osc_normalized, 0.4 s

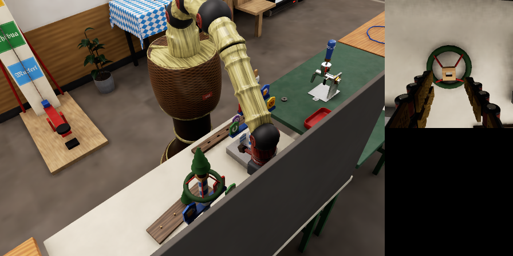R 769 -189 117, -2 0 -100, 19 -98 -1, 48. Base. Camera 1168 -638 1012, -63 34 -69, 56 82 -10

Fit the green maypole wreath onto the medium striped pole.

[-0.003, -0.003, -0.237, 0.000, 0.000, 0.000, 0.27, 0.000, 0.000, 0.000]
